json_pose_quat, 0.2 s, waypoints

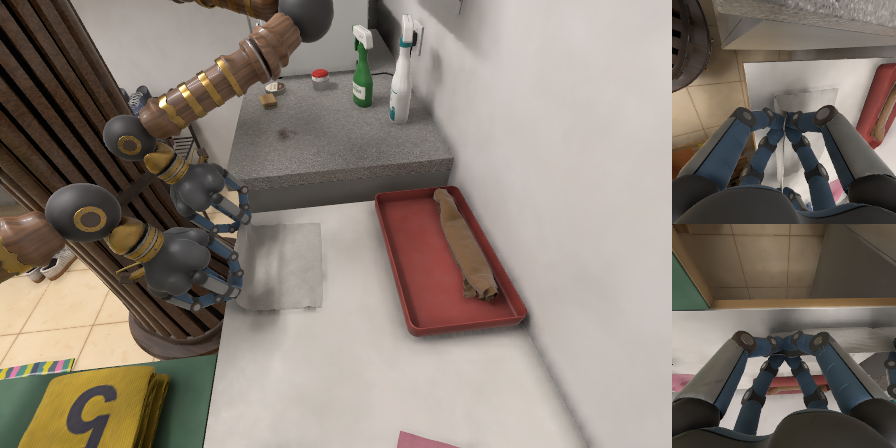R 496 -215 877, 37 24 -90, 26 90 35, 5, tips 0 -12 176, 11 -2 176, -1 13 176, -10 2 175. L 419 -41 879, 43 23 -88, 25 90 36, 4, tips 0 13 175, 11 -1 174, 0 -11 174, -10 2 174. Base. Camera 834 -444 1419, -26 62 -74, 94 33 -5
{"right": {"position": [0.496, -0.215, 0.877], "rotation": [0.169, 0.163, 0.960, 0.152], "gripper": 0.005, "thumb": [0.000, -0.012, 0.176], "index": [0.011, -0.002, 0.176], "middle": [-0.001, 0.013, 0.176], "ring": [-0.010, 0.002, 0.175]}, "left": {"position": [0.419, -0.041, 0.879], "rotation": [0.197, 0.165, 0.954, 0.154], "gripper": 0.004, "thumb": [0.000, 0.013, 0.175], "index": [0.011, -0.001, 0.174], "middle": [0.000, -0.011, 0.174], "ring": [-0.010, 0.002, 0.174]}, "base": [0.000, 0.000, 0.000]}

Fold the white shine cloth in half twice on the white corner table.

{"right": {"position": [0.502, -0.215, 0.884], "rotation": [0.151, 0.169, 0.964, 0.139], "gripper": 0.000, "thumb": [0.000, 0.003, 0.166], "index": [-0.012, 0.000, 0.160], "middle": [0.000, -0.010, 0.161], "ring": [0.011, 0.000, 0.161]}, "left": {"position": [0.424, -0.038, 0.885], "rotation": [0.172, 0.164, 0.960, 0.145], "gripper": 0.000, "thumb": [0.000, 0.001, 0.167], "index": [-0.007, 0.000, 0.162], "middle": [0.000, 0.007, 0.162], "ring": [0.008, 0.000, 0.161]}}
